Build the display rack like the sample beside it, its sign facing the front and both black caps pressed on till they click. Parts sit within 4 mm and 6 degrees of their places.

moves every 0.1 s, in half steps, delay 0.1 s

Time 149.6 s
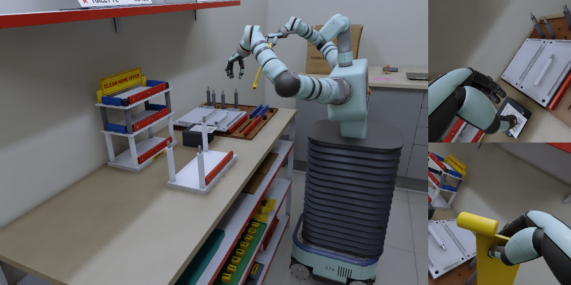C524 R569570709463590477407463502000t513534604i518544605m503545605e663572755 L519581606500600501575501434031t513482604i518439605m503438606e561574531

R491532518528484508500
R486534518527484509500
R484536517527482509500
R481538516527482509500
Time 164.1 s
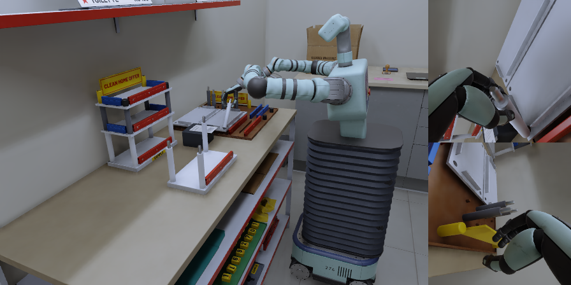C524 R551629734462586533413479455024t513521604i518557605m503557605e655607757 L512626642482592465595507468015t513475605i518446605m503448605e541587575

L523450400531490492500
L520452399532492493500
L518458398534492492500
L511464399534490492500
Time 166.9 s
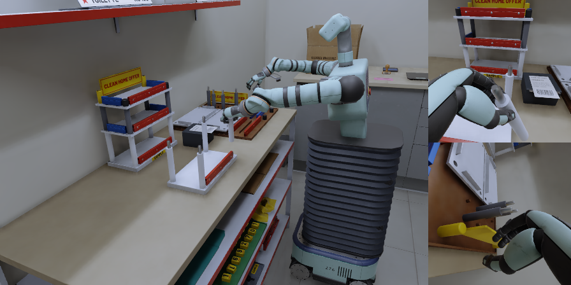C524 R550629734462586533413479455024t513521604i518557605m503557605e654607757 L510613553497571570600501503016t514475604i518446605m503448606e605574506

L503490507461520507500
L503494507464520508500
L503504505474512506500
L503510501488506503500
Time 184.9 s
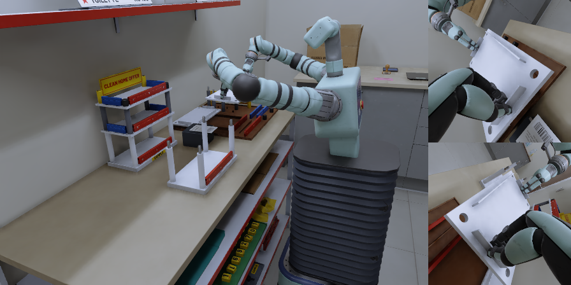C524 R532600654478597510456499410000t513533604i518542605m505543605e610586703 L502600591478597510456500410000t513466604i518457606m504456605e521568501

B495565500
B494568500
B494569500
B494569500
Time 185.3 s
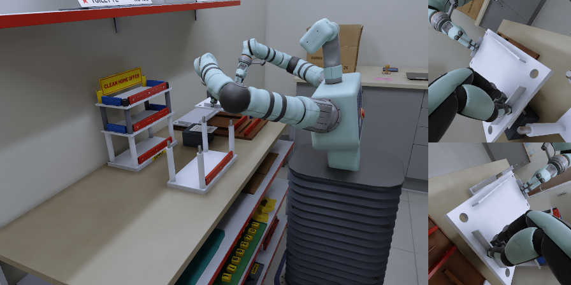C524 R521600626478597510456499410000t513533604i518542605m505543605e600586676 L491600563478597510456500410000t513466604i518457606m504456605e511568474

B494568500
B495567500
B495564500
B495560500
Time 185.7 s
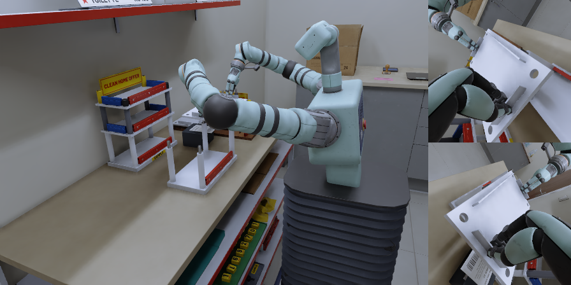C524 R510600597478597510456499410000t513533604i518542605m505543605e589586648 L480600535478597511456500410000t513466604i518457606m504456605e500568445

B495556500
B496551500
B496544500
B497537500
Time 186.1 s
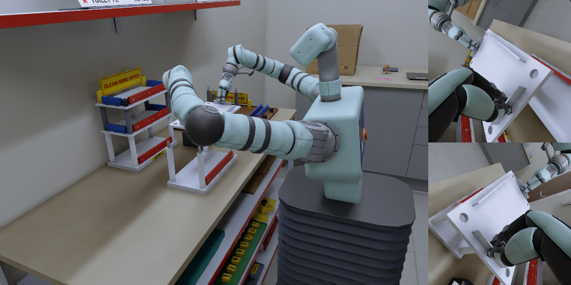C524 R501600574478597510456500410000t513533604i518542605m505543605e580586624 L471600512478597511456500410000t513466604i518457606m504456605e491568421

B498531500
B498523500
B498515500
B499507500
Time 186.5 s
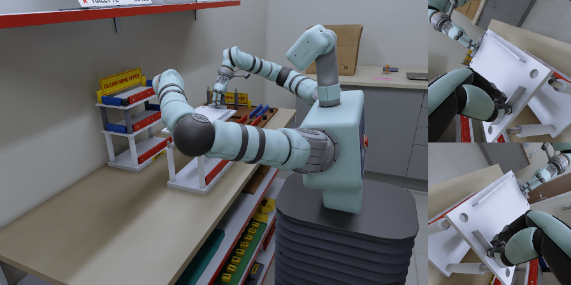C524 R497600562478597510456500410000t513533604i518542605m505543605e575586611 L466600500479597511456500410000t513466604i518457606m504456605e486568409

hold
hold
hold
hold
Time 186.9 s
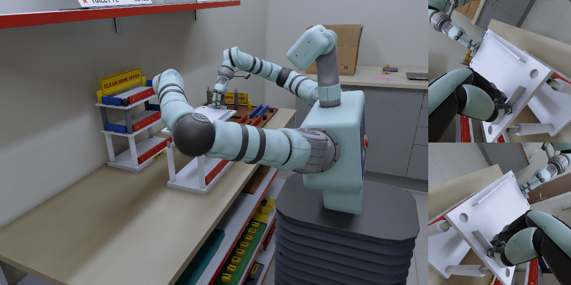C524 R497600563478597510456499410000t513533604i518542605m505543605e575586609 L467600500478597510456500410000t513466604i518457606m504456605e485568407

hold
hold
Li498522488m500515491
hold
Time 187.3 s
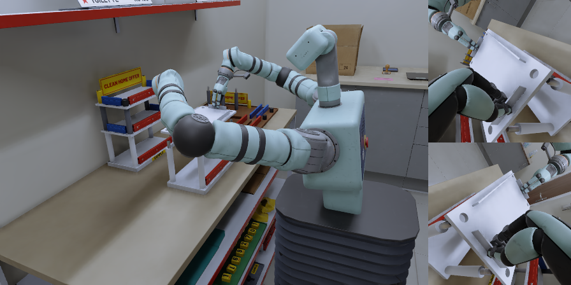C524 R497600562478597510456499410000t513533604i518542605m505543605e575586609 L467600499478597510456500410000t513466604i518457606m504456605e485568406

hold
R502500499499500494500 L502504499497500495500
R501506497497500490500 L499512498497500490500
R501518497499500494500 L499520498
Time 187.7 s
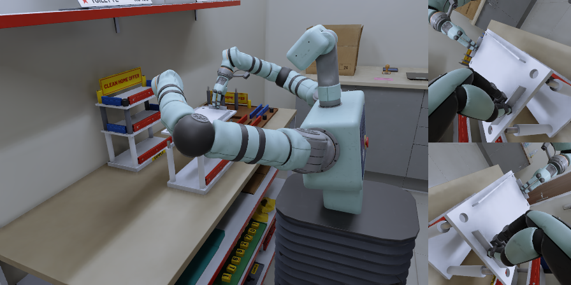C524 R497601562480598509456500410000t513533604i518542605m505543605e574585609 L467601500481598509456500410000t513466604i518457606m504456605e485568407

R501524497501500497500i497475485 L501524497499500498500
R504514498 L504514498
hold
hold
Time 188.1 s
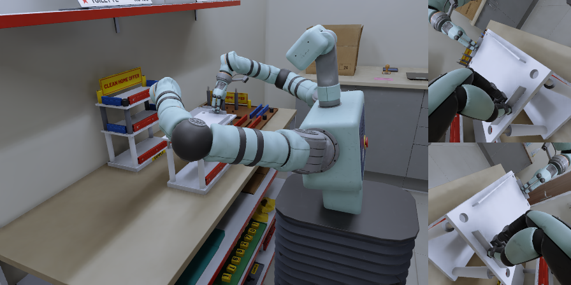C524 R497605562483598509456501410000t513533604i518542605m505543605e574587609 L466606500483598509456501410000t513466604i518457606m504456605e484571407

hold
R502496499
R500500500 L502500499
R499502498501500502500 L501504497501500502500
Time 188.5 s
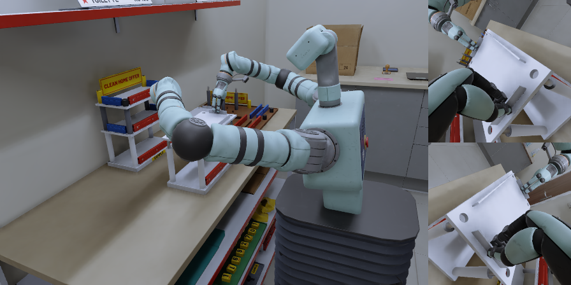C524 R497605562483598509456501410000t513533604i518542605m505543605e574587609 L466606500483598509456501410000t513466604i518457606m504456605e484571407

R501504497 L501506497
R504506498 L502506499
R504508500 L504506500
R504506498 L504506498
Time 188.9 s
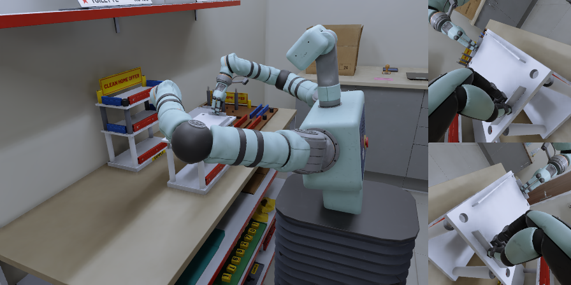C524 R496608562482598509456501410000t513533604i518542605m505543605e574589609 L466608500483598510456501410000t513466604i518457606m504456605e484572407

R504506498 L502506499
R504506498 L502506499
R502506499 L504506498
R502506499 L504506498
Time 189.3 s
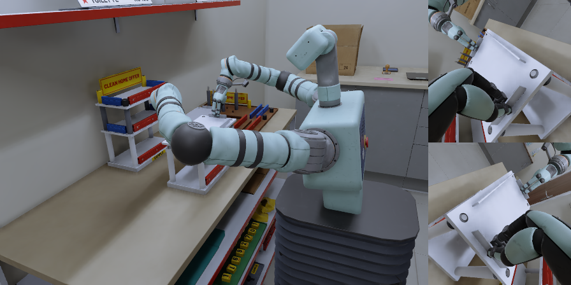C524 R496610562482598510456501410000t513533604i518542605m505543605e574590609 L466611500483598509456501410000t513466604i518457606m504456605e484573406

R504506498 L502506499
R504506498 L502506499
R502506499 L504506498
R504508498 L504506498
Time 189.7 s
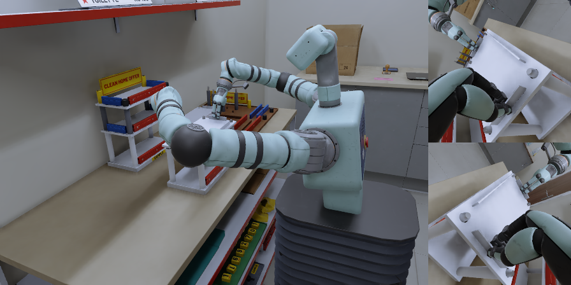C524 R496612562482598509456501410000t513533604i518542605m505543605e575591609 L466613500483598509456501410000t513466604i518457606m504456605e483574406

R504508498 L502506499
R504504498 L503506501
R502500499
R502498499 L504498498
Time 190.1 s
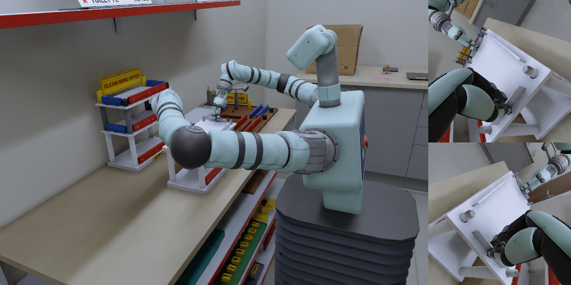C524 R496614562482598510456501410000t513533604i518542605m505543605e575593610 L466615500482598510456501410000t513466604i518457606m504456605e483575406

hold
hold
R502500499t503526487i498480489m499493497 L502500499t503472485i498516492m501511493
R502498499t501509497i499493497m500498499 Lt501490496i500506498m500504498
Rt500499500i500501500m500501500 L502498499t500501500i500499500m501500500
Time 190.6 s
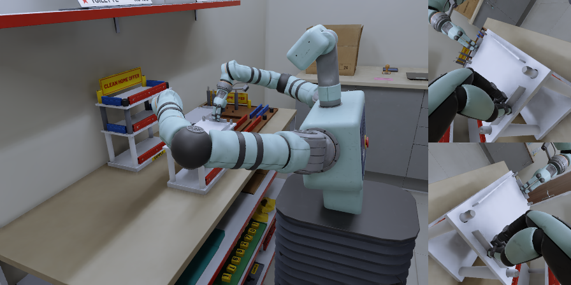C524 R497614562482598510456501410000t513533604i518542605m504543605e575593610 L466615500482598510456501410000t513466604i518457606m502456605e483575406

Rt500499500i500501500 Lt500501500m501499500
Rt500498500i500502500m501502500 Lt500501500i499498500m500498500
Rt500498500i500502500m501502500 Lt500502500i499498500m500497500
Rt500495500i500507500m501506500 Lt500505500i500494500m500494500
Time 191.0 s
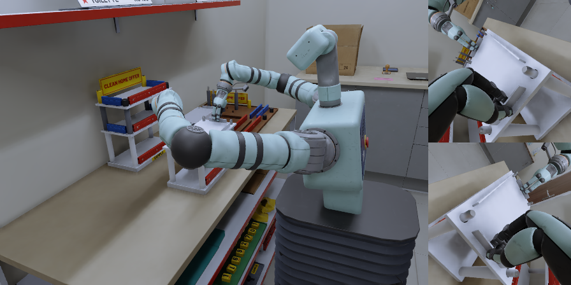C524 R496614562482598510456501410002t513530604i518545606m505545605e575593610 L466615500483598509456501410002t513469605i518455606m503454606e483575406

Rt500493500i500509499m499508500 Lt500508500i500490499m501492500
Rt500496500i500508500 Lt500506500i500489499
Ri500504500m498504500 Lt500503500i500491499
Li500498500
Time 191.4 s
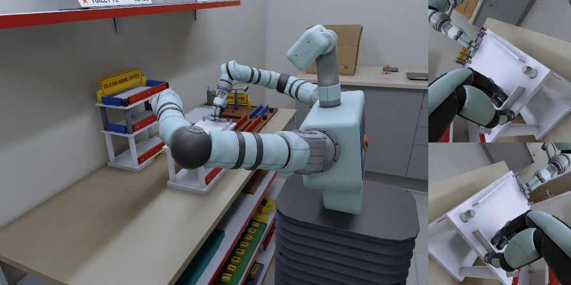C524 R496614562482598510456501410015t513525604i518553605m505553605e575593610 L466615500483598509456501410017t513475605i518445605m504447606e483575406

Li500502501
hold
L502496499
R502492499 L502494499
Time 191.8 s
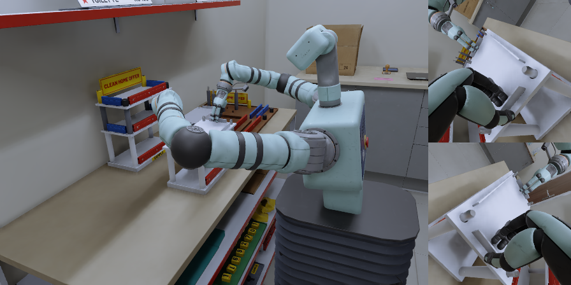C524 R496614562482598510456501410016t513525604i518553605m504553605e575593610 L466615500483598509456501410017t513475605i518445606m504446606e483575406

R502474499 L502480499
R504458503500506500500 L502468499502496499500
R509462518496524497500 L499464503502482499500
R512476534492542497500 L494466505503466496500e508472503
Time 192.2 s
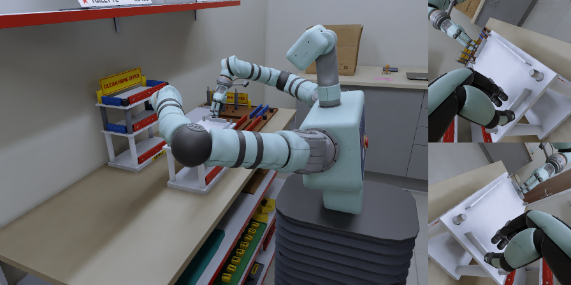C524 R497609563483598510452501412016t513525604i518553605m504553605e575590609 L466611500483598509459502409017t513475605i518446606m504446606e484574406

R515488544492552497500 L491472509502458495500
R515500546492554497500 L492480511502456495500
R514524542492552497500 L491482509503454496500
R511548537494546496500 L488482508505454496500
